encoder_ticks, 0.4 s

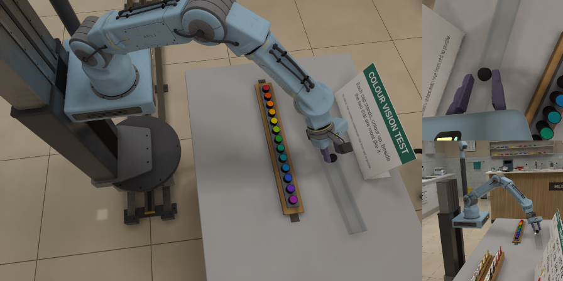R joints 27 55 -1 76 -58 27 -113, 677 -393 56, 33 -53 -78, -85 -52 0, 35. Torso joints 523. Base. Camera 320 -659 837, 4 42 -91, 99 -13 -2
2357,2673,2040,2907,1383,2360,767,35,523,0,0,2048

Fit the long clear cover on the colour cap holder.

2359,2686,2039,2896,1383,2355,769,35,523,0,0,2048
